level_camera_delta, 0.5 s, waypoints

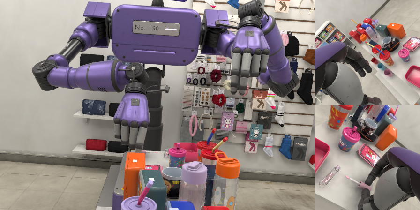R -48 442 1178, 1 100 0, 1 0 -100, 2, tips 29 61 195, 31 101 198, 11 78 113, -17 74 100, -38 72 91. L 326 149 1210, 0 100 0, 21 0 98, 87, tips 26 -25 218, 41 -138 220, 11 -139 220, -17 -71 116, -37 -68 104. Camera 455, 1 20 98, 100 -7 0

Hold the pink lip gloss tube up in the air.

R475437498500500501498t500502499i500497499m500500500r500501499l501500500 L498501500500500500501t500500500i500500500m500500500r500500500l500500500
